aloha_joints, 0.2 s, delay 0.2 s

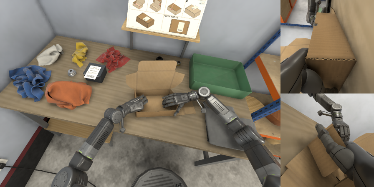R joints 60 30 -51 65 119 -67 -92, 573 -83 -6, 15 51 -85, -14 86 49, 0, tips 89 88 61, 21 90 126, 3 90 125, -13 87 121, -32 102 104. L joints 54 45 -52 94 93 -32 -86, 602 118 31, 72 -24 -65, 9 96 -26, 32, tips 15 -12 125, 20 -38 111, 4 -81 125, -12 -82 121, -27 -84 109. Torso joints 197. Base. Camera 211 214 734, 54 -14 -83, -16 -99 6
[0.935, 0.777, -0.909, 1.648, 1.628, -0.554, -1.498, 0.33, 0.015, -0.012, 0.125, 0.020, -0.038, 0.111, 0.004, -0.081, 0.125, -0.012, -0.082, 0.121, -0.027, -0.084, 0.109, 1.054, 0.528, -0.891, 1.133, 2.082, -1.164, -1.603, 0.00, 0.089, 0.088, 0.061, 0.021, 0.090, 0.126, 0.003, 0.090, 0.125, -0.013, 0.087, 0.121, -0.032, 0.102, 0.104, 0.197, 0.000, 0.000, 0.000]

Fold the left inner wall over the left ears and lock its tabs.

[0.908, 0.773, -0.900, 1.642, 1.647, -0.535, -1.553, 0.32, 0.015, -0.012, 0.125, 0.019, -0.033, 0.108, 0.004, -0.081, 0.125, -0.012, -0.082, 0.121, -0.027, -0.084, 0.109, 1.047, 0.525, -0.893, 1.130, 2.074, -1.151, -1.610, 0.00, 0.101, 0.076, 0.056, 0.022, 0.093, 0.125, 0.003, 0.089, 0.125, -0.013, 0.087, 0.121, -0.032, 0.103, 0.103, 0.196, 0.000, 0.000, 0.000]
